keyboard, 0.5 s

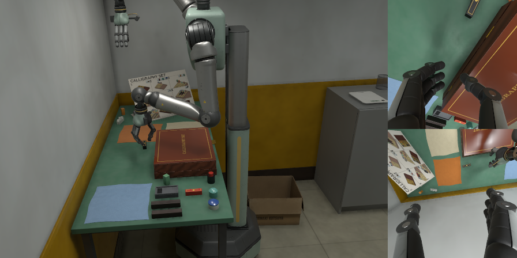R -380 297 1760, 0 100 0, -1 0 -100, 126, tips 0 -75 145, 23 74 147, 0 74 147, -23 74 147. L -275 730 1456, 1 100 -1, 88 0 47, 30, tips 0 24 145, 23 -23 147, 0 -23 146, -23 -22 146. Base. Camera 858, -2 42 91, 100 4 0

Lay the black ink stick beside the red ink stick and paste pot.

L> a30 f18 w104 e14
